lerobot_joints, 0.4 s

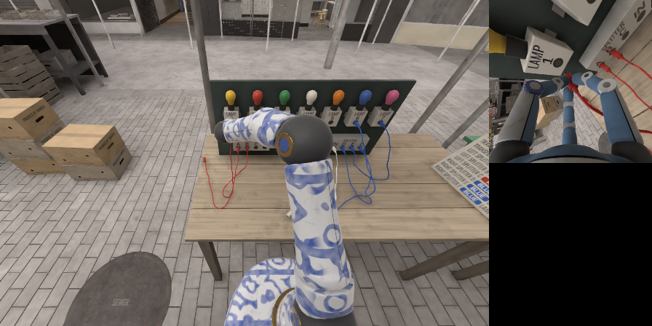R joints -8 36 24 92 83 -31 103, 724 213 271, 84 0 -55, -55 2 -83, 11, tips 0 -11 146, 13 4 146, -14 4 146. Torso joints 568. Base. Head 0 46. Camera 21 151 774, 70 0 -72, 0 -100 0
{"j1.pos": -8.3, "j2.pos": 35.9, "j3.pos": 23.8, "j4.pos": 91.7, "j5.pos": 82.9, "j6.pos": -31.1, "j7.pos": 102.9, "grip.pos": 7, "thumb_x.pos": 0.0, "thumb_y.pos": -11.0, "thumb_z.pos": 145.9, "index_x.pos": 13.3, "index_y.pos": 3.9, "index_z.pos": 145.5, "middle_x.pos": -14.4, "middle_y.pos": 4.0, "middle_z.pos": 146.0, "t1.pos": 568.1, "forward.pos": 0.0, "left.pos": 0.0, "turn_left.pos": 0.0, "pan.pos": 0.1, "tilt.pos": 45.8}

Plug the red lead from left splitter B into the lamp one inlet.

{"j1.pos": -8.3, "j2.pos": 35.9, "j3.pos": 23.8, "j4.pos": 91.7, "j5.pos": 82.9, "j6.pos": -31.2, "j7.pos": 102.8, "grip.pos": 0, "thumb_x.pos": 0.0, "thumb_y.pos": -9.8, "thumb_z.pos": 145.5, "index_x.pos": 6.9, "index_y.pos": 1.5, "index_z.pos": 142.5, "middle_x.pos": -6.9, "middle_y.pos": 2.0, "middle_z.pos": 142.5, "t1.pos": 568.2, "forward.pos": 0.0, "left.pos": 0.0, "turn_left.pos": 0.0, "pan.pos": 0.1, "tilt.pos": 45.8}
